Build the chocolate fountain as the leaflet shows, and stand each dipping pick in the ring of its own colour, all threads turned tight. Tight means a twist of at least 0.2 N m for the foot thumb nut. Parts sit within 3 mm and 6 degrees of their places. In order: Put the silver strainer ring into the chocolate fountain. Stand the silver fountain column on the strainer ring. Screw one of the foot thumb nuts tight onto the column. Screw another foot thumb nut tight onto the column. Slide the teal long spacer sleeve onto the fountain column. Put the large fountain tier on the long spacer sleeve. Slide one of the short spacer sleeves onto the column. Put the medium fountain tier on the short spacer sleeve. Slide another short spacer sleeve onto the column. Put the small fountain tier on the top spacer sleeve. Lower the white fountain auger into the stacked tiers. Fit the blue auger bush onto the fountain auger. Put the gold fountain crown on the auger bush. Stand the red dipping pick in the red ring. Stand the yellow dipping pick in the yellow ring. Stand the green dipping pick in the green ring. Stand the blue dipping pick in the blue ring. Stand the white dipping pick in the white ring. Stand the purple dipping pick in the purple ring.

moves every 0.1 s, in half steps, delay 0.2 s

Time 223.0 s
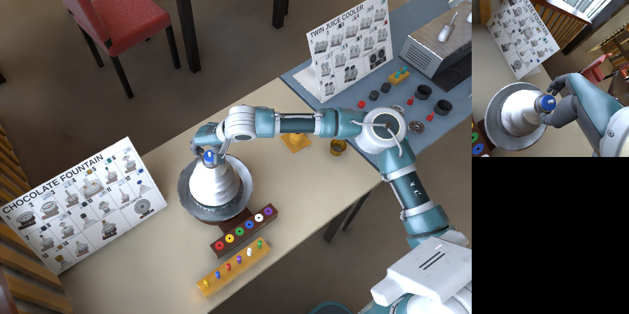C559 R481728386501600499409502541050t515515624i524579625m506580625r490542560l478540556e586680371

R501482498r500500502
R501464498r500500502
R503452497
R512452502
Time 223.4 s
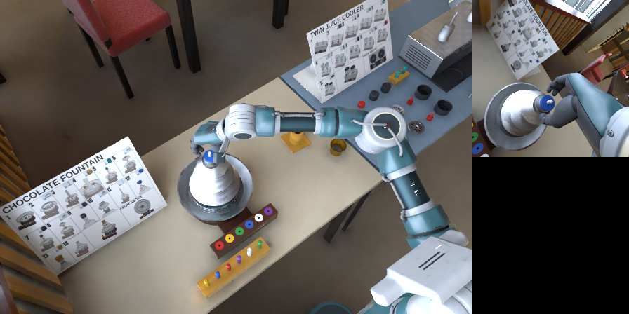C559 R481725387501600499409502541050t515514624i524580625m506580625r490540565l478540559e586679371

R536466513r500501501
R561486525t500497500i500503500m500503500l501499501e557494517
R586506534t500491500i500508500m500508500e580500524
R599518539t500488500i500511500m500511500e592510526
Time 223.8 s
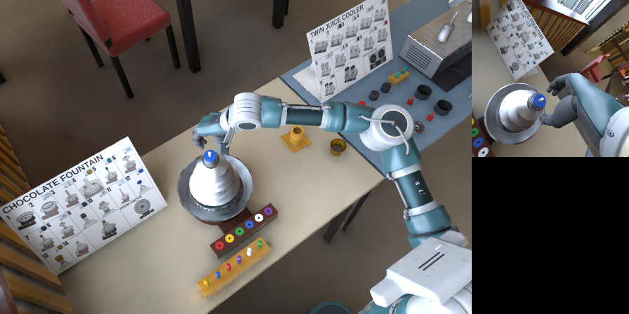C559 R486718388501600499409502541050t515514624i524580625m506580625r490540566l478540559e589677371

R605530540t500491500e599520524
R603536540
R601538539
R601540539
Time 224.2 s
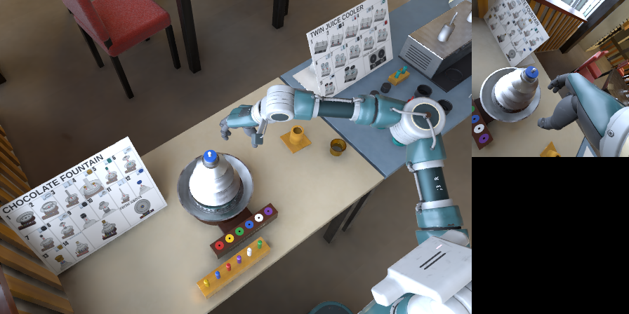C559 R509724398501600499409501541072t515503625i524591625m506591625r490540566l479539560e613679377

R601542539e591534503
R599544539e587534497
R597544538500500500500e584536492
R597548538e581540489
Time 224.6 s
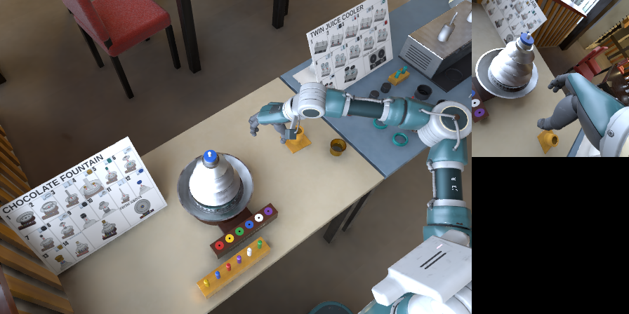C559 R527731406501600500409501541073t515502625i524591625m506591625r490540566l479539560e627685378

R599548539e578538484
R597550538500498500500e573536480
R595552537
R595554537500500500500
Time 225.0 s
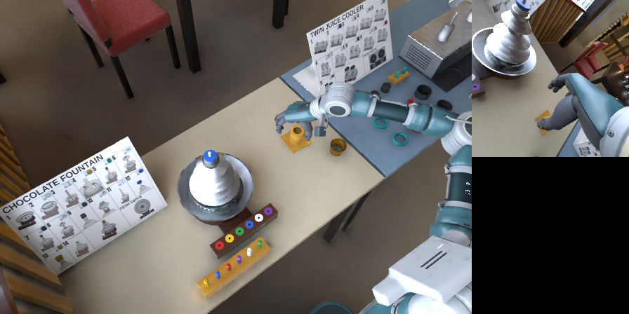C559 R550742415500600500409501541073t515502625i524591625m506591625r490540566l479539560e648694374

R593558537
R593560537
R590562536
R588566535
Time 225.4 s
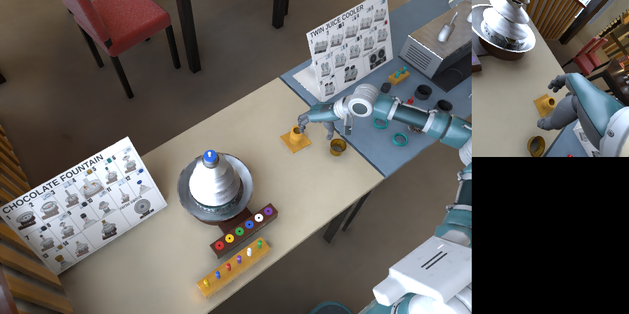C559 R570754423500600499409500541073t515502625i524591625m506591625r490540566l479539560e660701369

R582572533e526520483
R577578530e519516487
R564580524502500501500
R549580517
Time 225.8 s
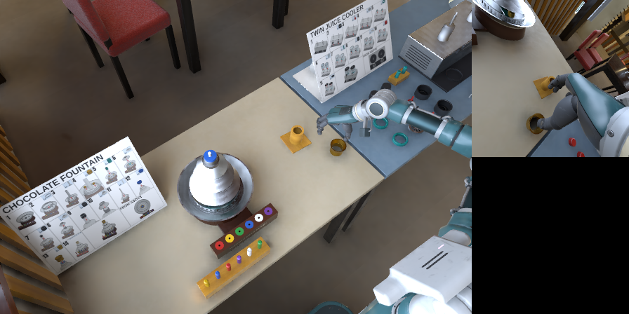C559 R587769431500600499409500541073t515502625i524591625m506591625r490540566l479539560e666706366

R529564509
R511546503
R502522499
hold
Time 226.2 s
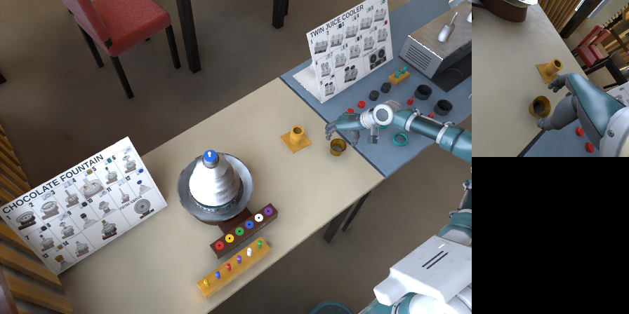C559 R594783434500600500409500541073t515502625i524591625m506591625r490540566l479539560e666709366

hold
hold
hold
hold
R499496498
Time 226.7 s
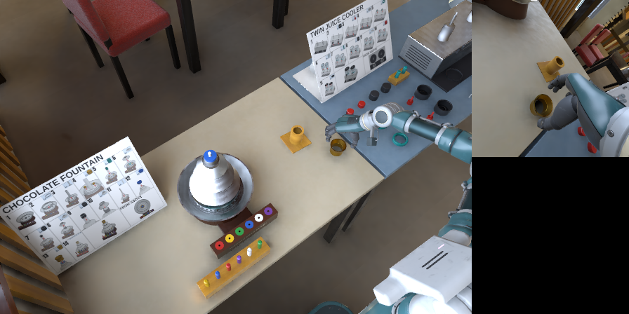C559 R594784434500600500409500541073t515502625i524591625m506591625r490540566l479539560e666710366

hold
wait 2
R498508501
R497520503
R497534503
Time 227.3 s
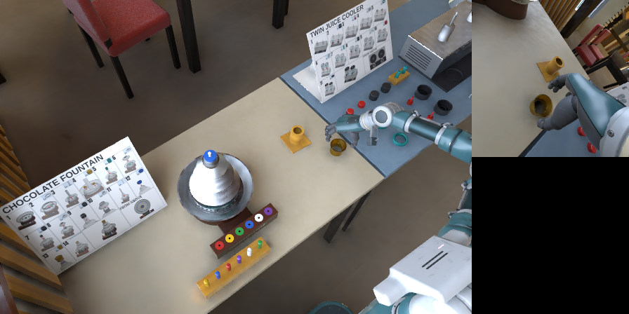C559 R594785434500600500409500541073t515502625i524591625m506591625r490540566l479539560e666710366

R498538501t500502500i500496500m500497500
R499536498t500508500i500491500m500491500
R501528496t500511500i500487500m500488500
R499514496t500511500i500487500m500488500
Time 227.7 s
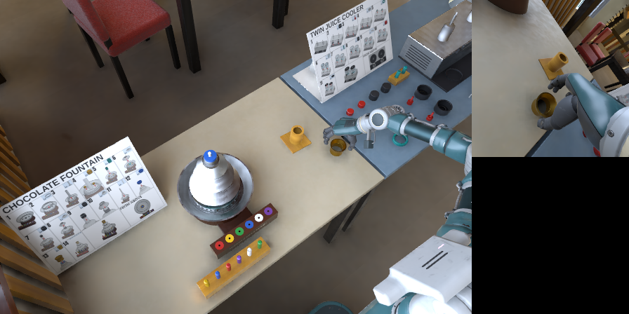C559 R593792435500600500409500541067t515505625i524587625m506588625r490540566l479539560e663712368

R499504496t500510500i500495500m500495500
Rt500498500m500500501
Rt500503500i499499500m500499500r500500499l500500499
Rt501508499i499495500m500495499r500500497l500500497
Rt501514498i499493499m500493498l501500497
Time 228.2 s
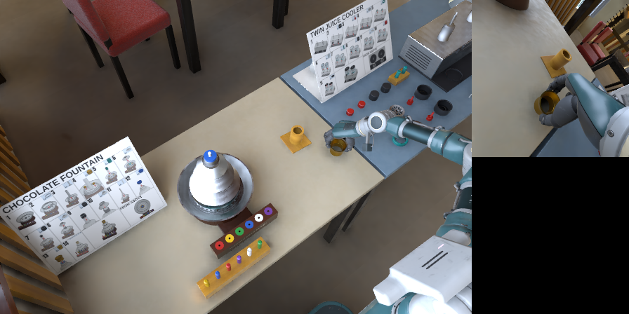C559 R593794435500600500409500541051t515512625i524578625m506580626r490540566l479539560e663713368

Rr500500497
Rt500514498i500491499m500491498r500500497l501501497
R499494498
R499480498r500500497
R497460497r500500497l500500498
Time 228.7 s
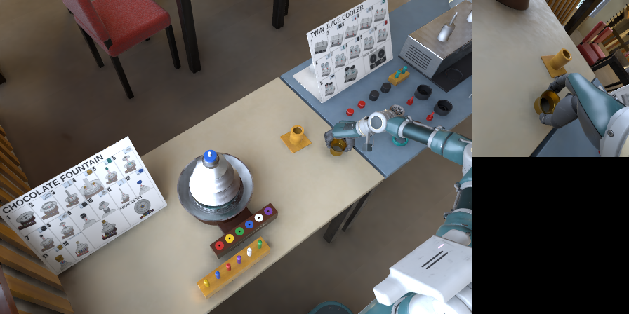C559 R593794435500600500409500541047t515515624i524576625m506578625r490540562l479539556e663713368

R484438491e507476498
R469426484t501515498r500501497l500500498
R445416475
R431414466
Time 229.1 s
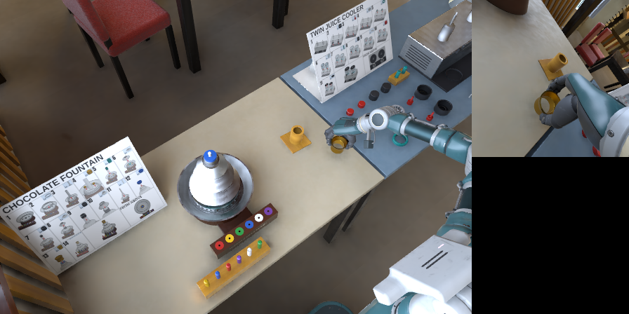C559 R593788434500600500409500541047t515514624i524575626m506577625r490540559l479540553e664711367

R419414463r499501499l500501499
R417418462
R417420462e470470516
R415422462r500501499l500501499e463468520
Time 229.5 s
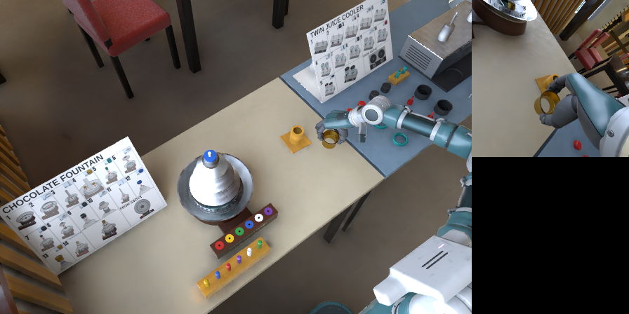C559 R577769428500600500409500541047t515515624i524575626m506577625r490541557l479540552e661704369

R414424461e456464520
R412426459
R412426459
R412426461
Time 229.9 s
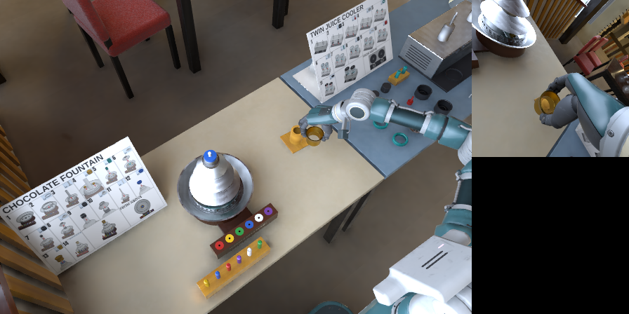C559 R562755422500600500409500541047t515515624i524575626m506577625r490542556l478541551e655699372

R412428461
R410430460
R410430458e428456511
R408432457e425454506
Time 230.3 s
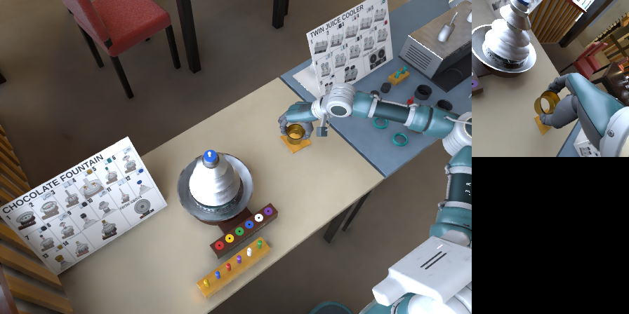C559 R542739413500600500409500541047t515515624i524575626m506577625r490542556l478542551e640690377

R408432457e420456503
R408436457e417462498
R407436457e416464493
R405438456e411466490
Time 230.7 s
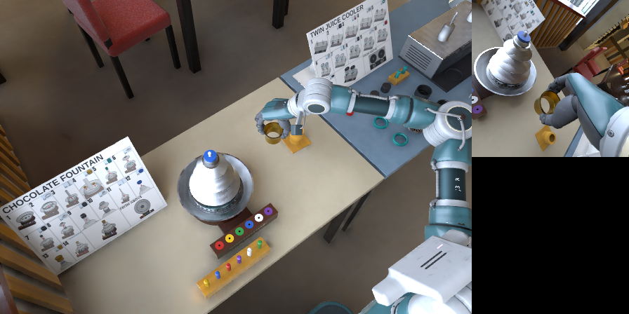C559 R525727406500600500409500541047t515515624i524575626m506577625r490542556l478542551e628683377

R403442456e407468484
R403446456502502501500e406472478
R401452453e402478472
R403464454e402486470
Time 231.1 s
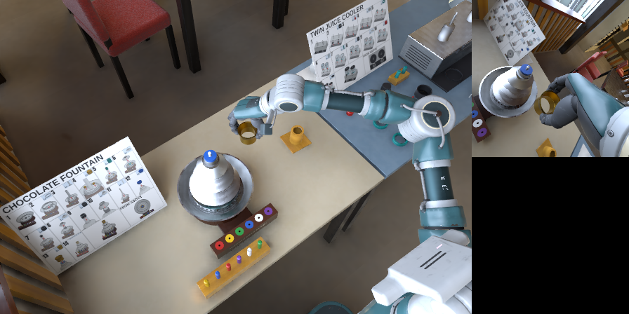C559 R506715398500600499409501541047t515515624i524575626m506577625r490542556l478542551e609675375

R414488459e414496472
R432512469e433506480
R460528481e461514492
R480532490e483516501
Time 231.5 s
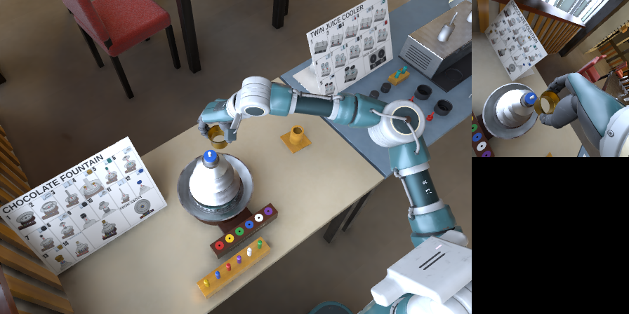C559 R486708389500600500409500541047t515515624i524575626m506577625r490542556l478542551e590671369

R495522494e495512503
R499508496t502515498i498492498m500493499r500501500e498506501
Re498502499
hold
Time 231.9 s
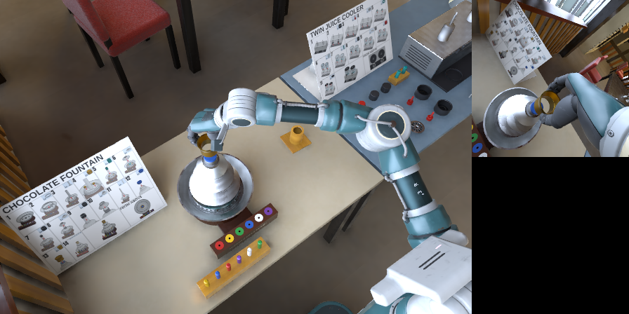C559 R481714387500600500409500541047t515515624i524575626m506577625r490542556l478542551e585673368

R499502496
R499510496499500502500
R502522494
R501528496
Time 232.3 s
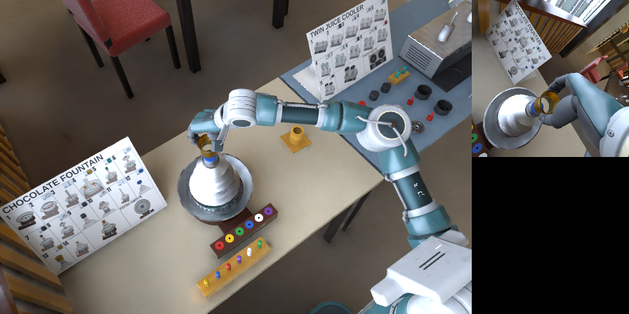C559 R481714387500600500409500541047t516514624i523575625m506577625r490543556l478542551e585673368

R501530496
R499526496
R499522496
R499520496
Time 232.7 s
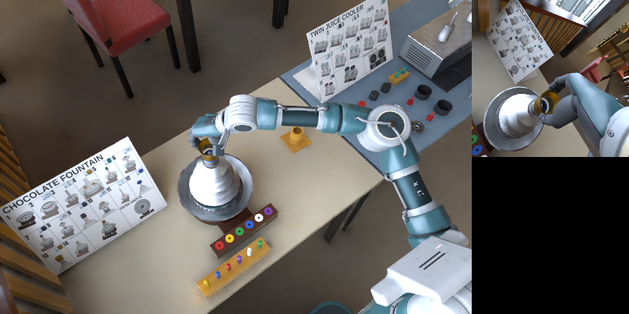C559 R481720387499600500409499541047t516514624i523575625m506577625r490543556l478542551e586676370

R501524496
R501522496
R501516496
R499508496t500515498i500492499
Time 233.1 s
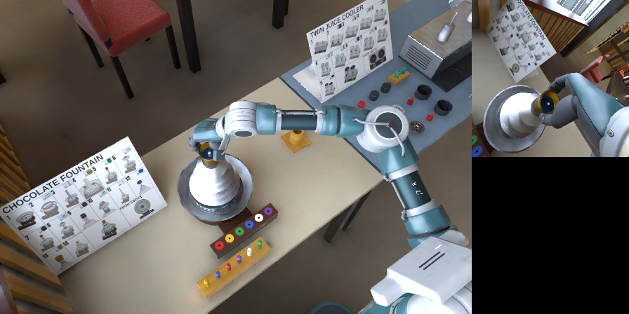C559 R481724386499600500409499541047t516514624i523575625m506577625r490543556l478542551e586678371

hold
hold
Rt500507499i499496499m500496499
Rt501500500i499500500m500499500
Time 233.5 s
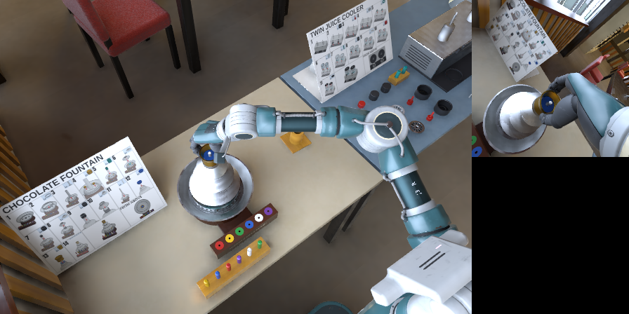C559 R481726387499600500409499541046t515515624i524575625m506577625r490543556l478542551e587679371

Rt501499500i500501500m500501500
Rt501499500i500502500m500502500
R501500498t500498500i500502500m500503500
Rt500497500i500503500m500503500
Rt500492500i500509500m500508500r500498503l500500502
Rt500492500i500511500m500509500r500497504l500499503
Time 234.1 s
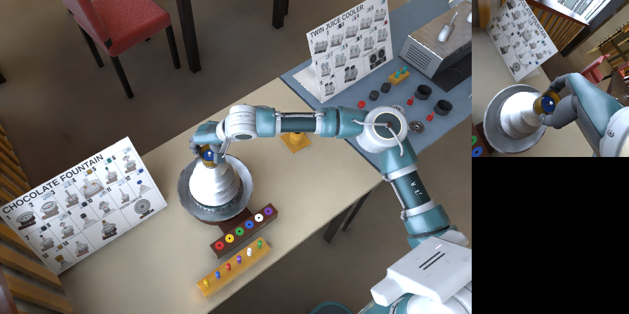C559 R481727386499600500409499541051t515512624i524578625m506580626r490543556l478542551e586679371

Rr500498507l501498506
hold
Rr500500504l500500503
Ri500501500r500500502l500500502
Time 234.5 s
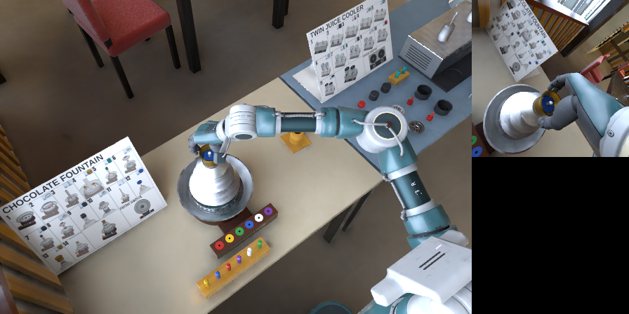C559 R481727387499600500409499541069t515505624i524588625m506589626r490540562l479540555e586679371

R499490496r500500502l500500502e499492496
R499474496r500500502l501499502
R500452494501498502500
R502436488
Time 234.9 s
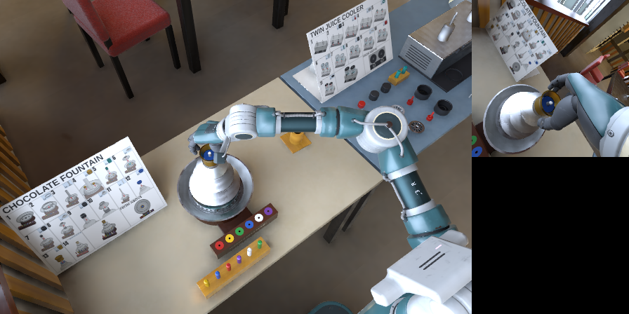C559 R481726387499600499409499541070t515504624i524589625m506589626r490540565l478540558e586678371

R506438473t500507500i500493500m500494500
R509460449502500501500t500512500i500488500m500489500
R512496426501500502500t500513500i500487500m500488500e517472493
R515528410501500502500t500512500i500488500m500488500
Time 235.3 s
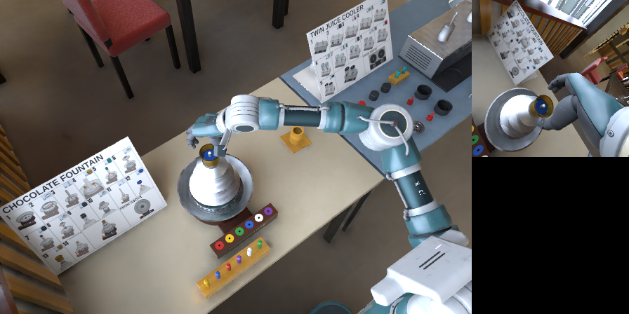C559 R481715384498600500409498541068t515505624i524588625m506588626r490540566l479539559e587674369

R517550403501500502500t500510500i500489500m500488500
R518562401501500504500t500509500i500496500m500494500
R516570405501500504500t500502500i500496500m500495500
R518576407503500505500t500503500e487498494
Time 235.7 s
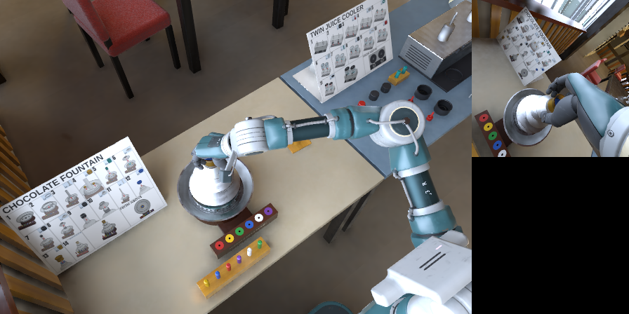C559 R484719368496600501409496541037t515520624i524572625m506573626r490540566l479539559e591669368

R515578408503500505500t500501500m500497499e478500491
R517580411t500507498i500496499m500496498r500500498l500500499e471510493
R515582415501500504500t500501500i500499500m500499500r499500500l500500501e461522497
R515584417501498504500m500501500r500500501l500500501e455532497
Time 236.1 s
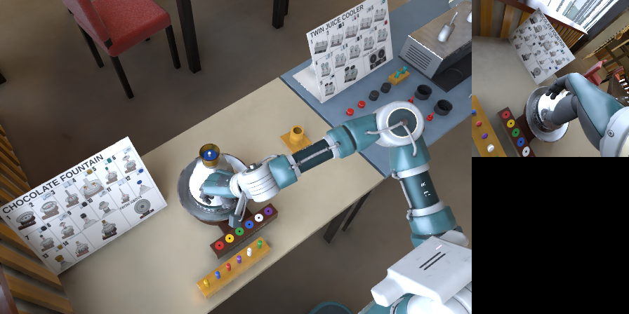C559 R487734349492600503409491541028t515524624i524568625m506568625r490540566l479539559e589668367

R514586419503498505500m500502501r500500501l500500501e447540494
R513590422i500501500e442552493
R513588429501500502500e442558491
R512586441501500502500e447562490
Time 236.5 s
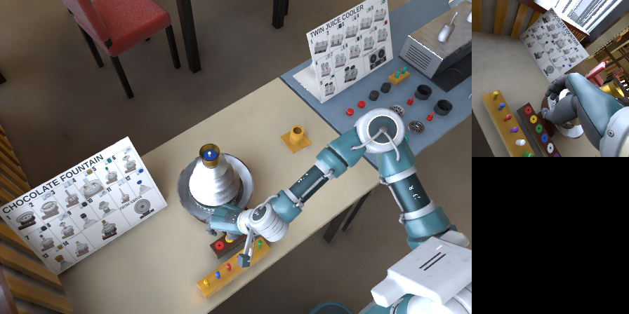C559 R490751333489599504409488540026t515526624i524567625m506567625r490540566l479539560e580674366

R508574454501500502500e455558490
R504556472e471552498
R502534486e487542502
R501516496
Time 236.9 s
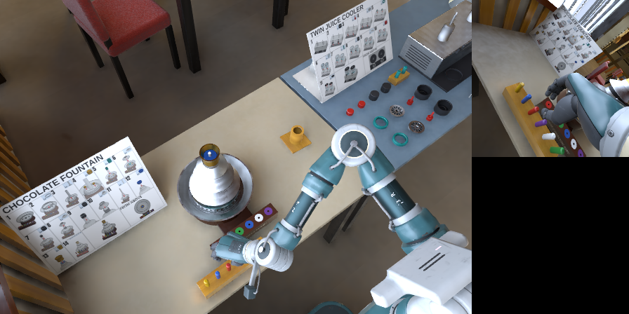C559 R492768321487599505409486540027t515525624i524568625m506568625r490540566l479539560e569685364

hold
hold
hold
hold
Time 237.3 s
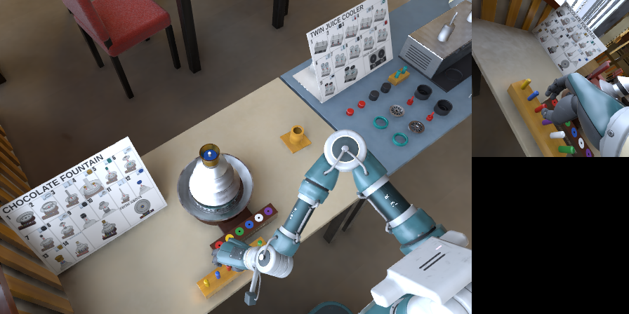C559 R492773319487599505409486540027t515525624i524568625m506568625r490540566l479539560e568691365

hold
R501500498
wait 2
R502512501e504522507
R501522502e503538509
R501534502502502501500e503552511
R500538500t500503500i500498500m500497500
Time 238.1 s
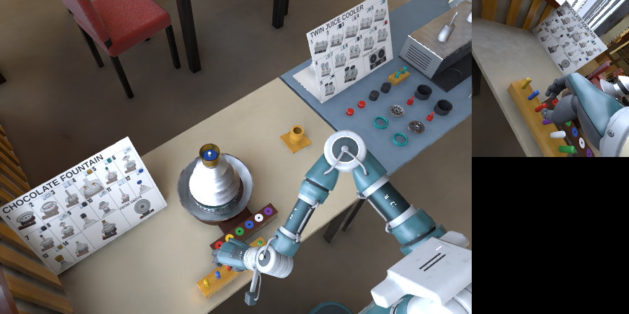C559 R492775319487599505409486540027t515525624i524568625m506568625r490540566l479539560e568692365

R501538498t500505500i500496500m500495500e499546504
R501528498t500505500m500495500e503540505
R501516498t500504500i500496500m500495500
Rt500504500i500496500m500495500
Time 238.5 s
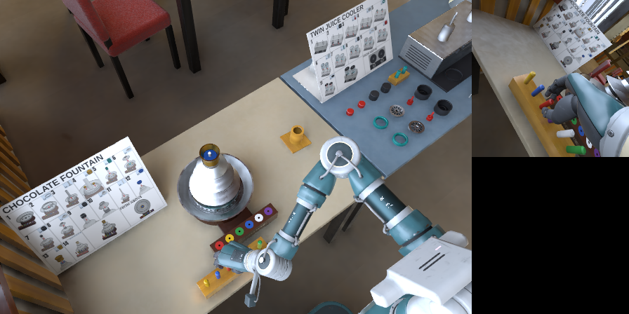C559 R492782320487599506410486541021t515529624i524565625m506564625r490540566l479539560e568702367

Rt500504500i500496500m500495500
Rt500504500i500496500m500495500
R501500498t500504500i500496500m500495500
Rt500499500i500496500m500500499
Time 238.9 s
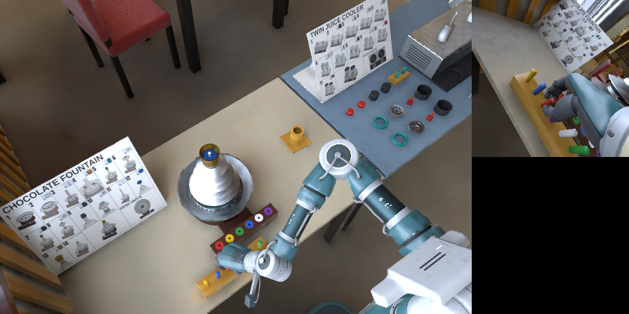C559 R492783320487599506410486541011t515533624i524561625m506559626r490540566l479539560e568705367

Ri500495500m500500499
Ri500495500
Ri500495500
Rt500502500i500497500
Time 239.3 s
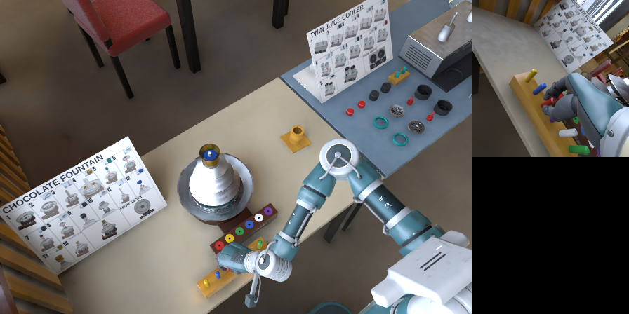C559 R492783320487599506410486541009t516532625i524556625m507558625r490540566l479539560e568705367

Rt500508498i499499499m500497499r500500499l500500499
R499498498t501510497i499498498m500496498r500500497l501500497
R499498498498500501500t501510497
Rt501510497i499496498m499495498r500500497l501501497
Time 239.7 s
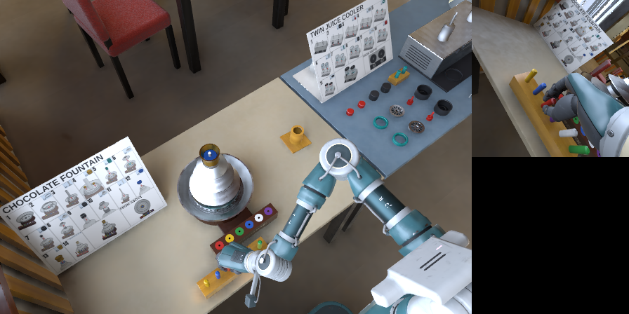C559 R492783320487599506410486541007t515534624i524554626m507558625r490540566l479539559e568705367

Rt501511497i498494498m499494498r500500497l501500497
hold
Rr500500497l500500498
R499496498i499495498r500500497l500500498
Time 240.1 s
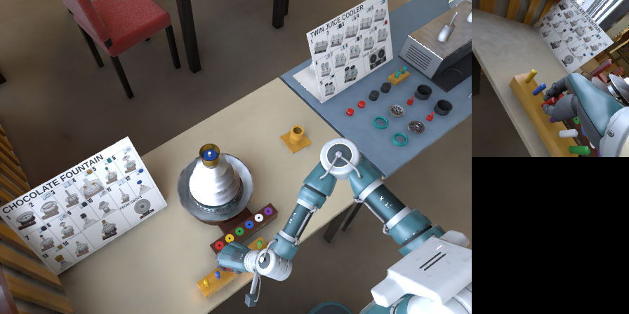C559 R492783320486599505410486541005t515535624i523554625m506557625r490540562l479539555e569705367

R499482498
R499464498r500501497l500501498
R501444498e506456500
R500428500
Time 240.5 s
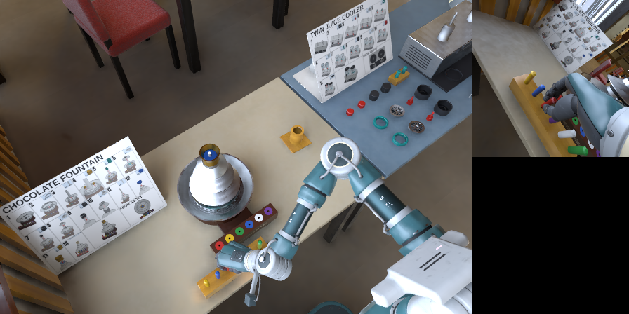C559 R492781320486599505410485541005t515535624i523554625m506557625r490540559l479539553e569704367

R495418509
R489418524r499501499l500501499
R477442549e531460509
R468472572e528480511
